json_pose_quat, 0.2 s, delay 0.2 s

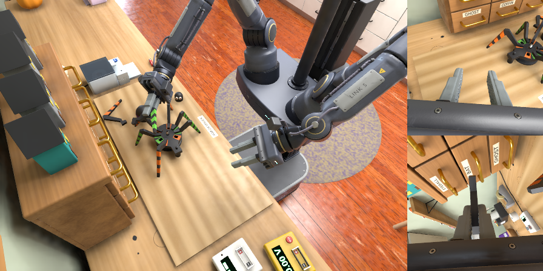R 645 -20 219, 70 70 -18, -37 13 -92, 9. L 500 236 200, 74 -39 -54, -49 -87 -5, 36. Base. Camera 769 497 821, -31 -49 -82, -85 53 0
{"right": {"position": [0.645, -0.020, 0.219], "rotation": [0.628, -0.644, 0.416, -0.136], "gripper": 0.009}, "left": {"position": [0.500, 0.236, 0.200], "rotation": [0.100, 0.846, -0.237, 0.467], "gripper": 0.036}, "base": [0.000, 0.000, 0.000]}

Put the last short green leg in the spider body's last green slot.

{"right": {"position": [0.654, -0.023, 0.212], "rotation": [0.533, -0.584, 0.606, -0.087], "gripper": 0.000}, "left": {"position": [0.485, 0.265, 0.189], "rotation": [0.083, 0.872, -0.159, 0.456]}}
